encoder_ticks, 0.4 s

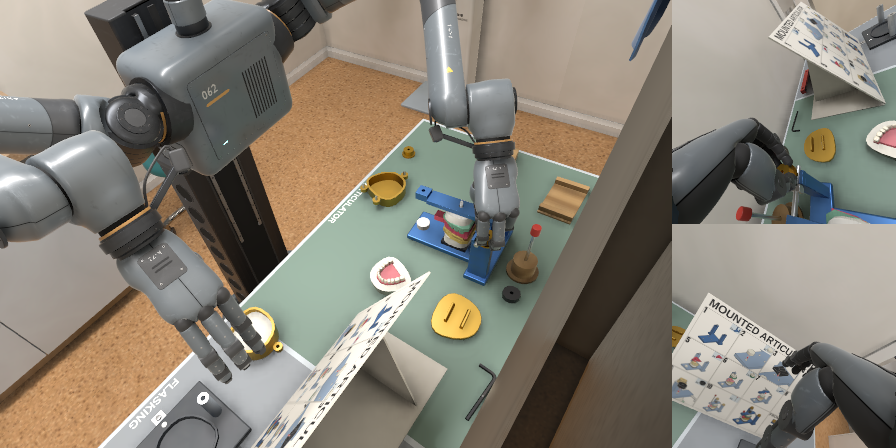R joints 44 131 -40 114 -67 53 -158, 468 -379 309, -1 0 -100, 98 -17 -1, 96, tips 17 -13 122, 29 106 123, 6 107 125, -18 107 121. L joints 106 54 -111 100 106 -24 5, 634 37 139, 4 -1 -100, -58 81 -3, 12, tips 19 -34 123, 25 -59 123, 6 -66 124, -14 -42 56. Torso joints 662. Base. Camera 789 -471 766, -47 47 -75, 80 59 -14
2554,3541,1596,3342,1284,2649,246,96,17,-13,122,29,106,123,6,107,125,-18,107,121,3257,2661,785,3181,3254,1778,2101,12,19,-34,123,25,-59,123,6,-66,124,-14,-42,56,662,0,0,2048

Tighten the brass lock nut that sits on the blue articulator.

2553,3539,1597,3341,1283,2650,246,96,17,-13,122,29,106,124,6,107,125,-18,107,121,3148,2665,943,3105,3383,1651,1805,0,12,-52,116,25,-56,122,6,-51,117,-13,-42,56,662,0,0,2048
